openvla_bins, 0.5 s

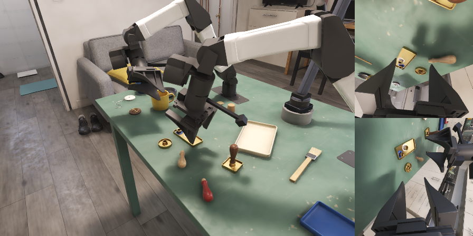R -59 -85 794, 32 86 -40, 36 -50 -79, 45. L 65 45 677, -17 66 73, -58 53 -61, 75. Camera 450, -5 -86 -51

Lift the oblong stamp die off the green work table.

128 131 121 93 132 119 153 103 122 178 136 159 168 255
